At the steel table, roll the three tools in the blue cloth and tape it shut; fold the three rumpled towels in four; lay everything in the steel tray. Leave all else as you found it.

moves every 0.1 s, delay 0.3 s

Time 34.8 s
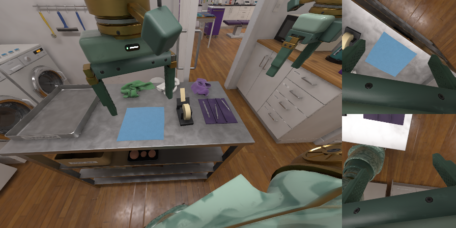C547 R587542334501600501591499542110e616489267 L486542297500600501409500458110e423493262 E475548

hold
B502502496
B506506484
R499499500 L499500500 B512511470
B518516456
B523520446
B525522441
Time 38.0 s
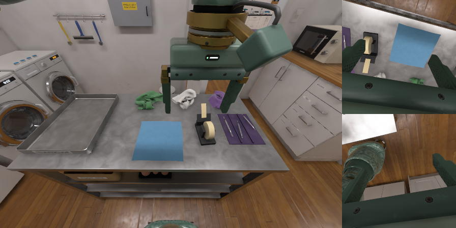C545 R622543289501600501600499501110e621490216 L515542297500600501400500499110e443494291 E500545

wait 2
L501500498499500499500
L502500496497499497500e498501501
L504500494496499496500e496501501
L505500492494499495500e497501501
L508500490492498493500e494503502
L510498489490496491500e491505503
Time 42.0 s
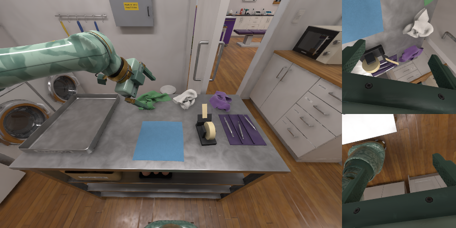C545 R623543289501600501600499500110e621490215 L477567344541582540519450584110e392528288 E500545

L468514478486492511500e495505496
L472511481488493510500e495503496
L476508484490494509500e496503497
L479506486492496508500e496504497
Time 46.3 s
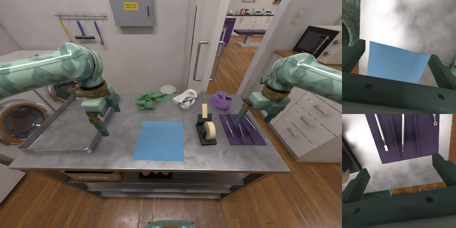C545 R587591331500600500600500501096e628542272 L445582322500600500499500600110e385534283 E500545

R488525522
R489524520501501500496
R491523515
R494522509
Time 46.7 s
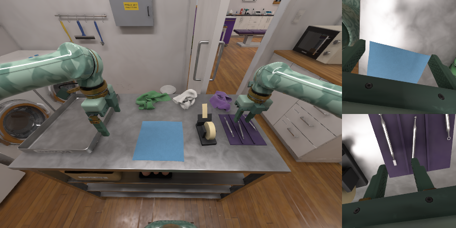C545 R582601340500600499600500500030e622546279 L445582322500600500499500600110e385534283 E500545

R497519505
R499515502
R501510500
R500505499
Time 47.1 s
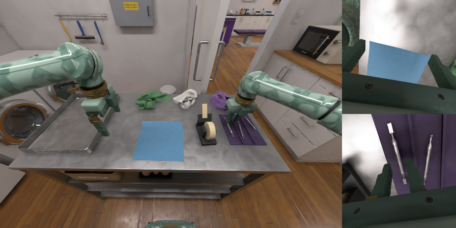C545 R578611347500600499600500499026e616552285 L445582322500600500499500600110e385534283 E500545

R500502499
hold
hold
hold
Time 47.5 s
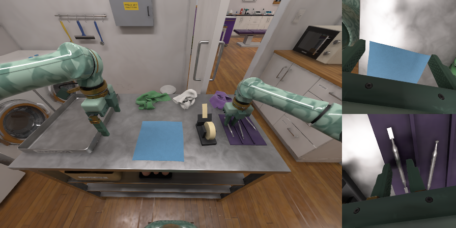C545 R578616347500600500600500500026e615554285 L445582322500600500499500600110e385534283 E500545

hold
R500499499
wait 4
R500500499
R500502499
R500503500
R500502500
R500502500
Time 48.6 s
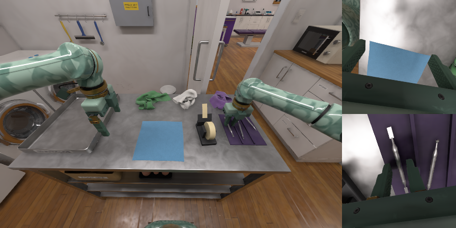C545 R578617347500600500600500500026e615555285 L445582322500600500499500600110e385534283 E500545

R500502500
R500502499
R500502499
R500503500
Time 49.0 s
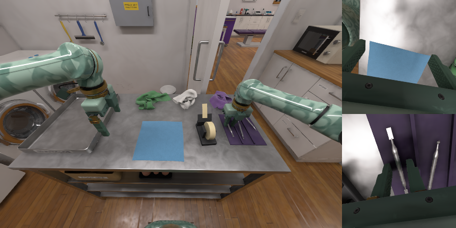C545 R578618347500600500600500499026e615555285 L445582322500600500499500600110e385534283 E500545

R500503500
R500499500
hold
hold
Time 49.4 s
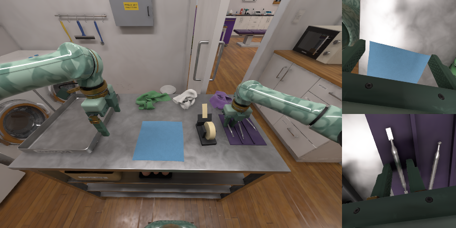C545 R578619347500600500600500499026e615556285 L445582323500600500499500600110e385534283 E500545

hold
hold
hold
R500500499500500500496
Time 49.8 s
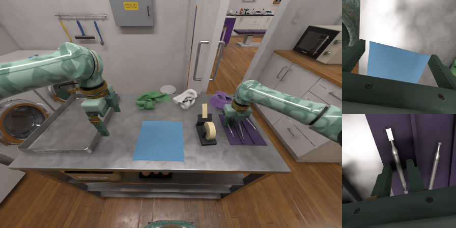C545 R578619347500600500600500500026e615556285 L445582322500600500499500600110e385534283 E500545

hold
R500499500500500500496
hold
R500500500501500500496
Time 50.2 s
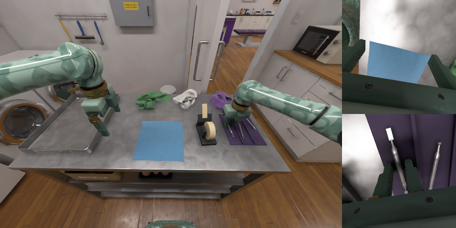C545 R578619347500600500600500499022e615556285 L445582322500600500499500600110e385534283 E500545

hold
R500499499500500500496
hold
R500500500500500500497
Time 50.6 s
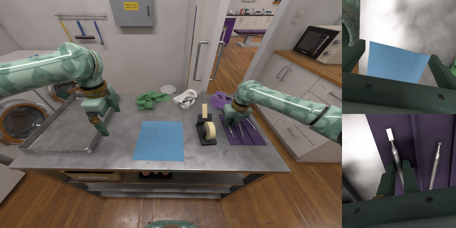C545 R578619347500600501600500499014e615556285 L445582322500600500499500600110e385534283 E500545

hold
hold
hold
R499496499
R499492498500499500500
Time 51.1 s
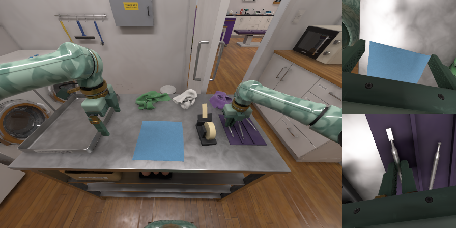C545 R578619347500600500600500499009e615556285 L445582322500600500499500600110e385534283 E500545

R498484497500497500500
R497478497500497500500
R495473495499495500500
R492470493499493500500
R489470489500491500500
